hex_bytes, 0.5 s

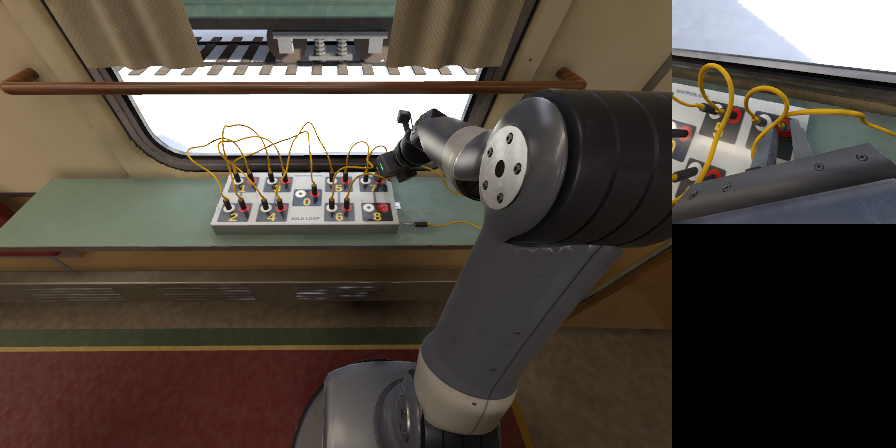R 120 456 555, -27 83 50, 88 0 48, 21. Base. Head 0 50. Camera 521, 0 76 65, 100 0 0

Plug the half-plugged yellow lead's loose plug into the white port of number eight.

6D18A86C57F6785786CFC800800800800800
